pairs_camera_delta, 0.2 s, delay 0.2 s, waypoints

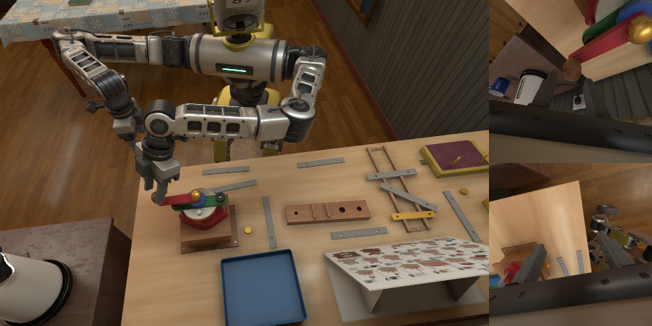R -322 -70 805, 4 57 82, -14 -81 57, 79. L -223 71 649, -26 77 58, 71 56 -43, 41. Base. Camera 827, -4 -57 -82

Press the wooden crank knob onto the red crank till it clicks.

R: position x=+0 y=+0 z=+0 rotation rx=-0.1 ry=+0.4 rz=-0.3 grip=+31 | L: position x=+58 y=-46 z=-12 rotation rx=+0.3 ry=+0.2 rz=+0.1 grip=+40 | base forward=+0 left=+0 turn_left=+0.0
